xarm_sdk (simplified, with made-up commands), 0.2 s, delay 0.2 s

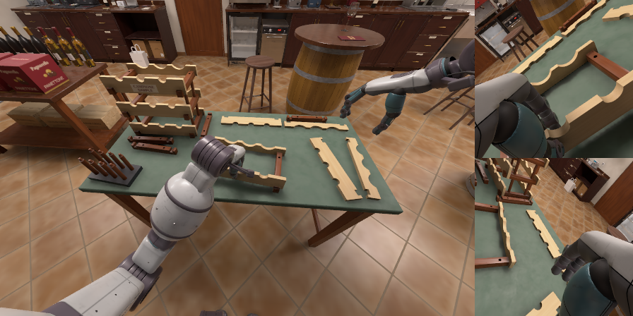R 668 -356 274, 0 0 -100, 77 64 1, 84, tips 21 5 153, 30 110 155, 6 110 154. L 579 43 67, 1 0 -100, -98 21 -1, 8, tips 21 -43 153, 29 -71 154, 5 -70 154. Base. Head 5 50. Camera 211 7 592, 64 5 -77, 8 -100 0
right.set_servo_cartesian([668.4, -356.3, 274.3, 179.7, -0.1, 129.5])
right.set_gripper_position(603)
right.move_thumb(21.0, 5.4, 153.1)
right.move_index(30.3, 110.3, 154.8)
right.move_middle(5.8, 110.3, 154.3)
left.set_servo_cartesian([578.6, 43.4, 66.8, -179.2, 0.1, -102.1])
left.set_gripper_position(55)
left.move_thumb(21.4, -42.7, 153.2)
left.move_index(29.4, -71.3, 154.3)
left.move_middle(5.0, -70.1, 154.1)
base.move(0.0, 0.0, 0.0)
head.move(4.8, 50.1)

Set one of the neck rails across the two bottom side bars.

right.set_servo_cartesian([668.4, -356.4, 274.4, 179.7, 0.0, 129.5])
right.set_gripper_position(606)
right.move_thumb(21.1, 5.4, 153.0)
right.move_index(30.2, 110.5, 154.8)
right.move_middle(5.8, 110.5, 154.3)
left.set_servo_cartesian([578.8, 43.2, 62.0, -179.5, -0.5, -102.1])
left.set_gripper_position(0)
left.move_thumb(23.1, -69.8, 143.1)
left.move_index(28.9, -54.5, 147.4)
left.move_middle(6.2, -58.2, 148.2)
base.move(-0.1, -0.1, 0.0)
head.move(4.7, 50.0)
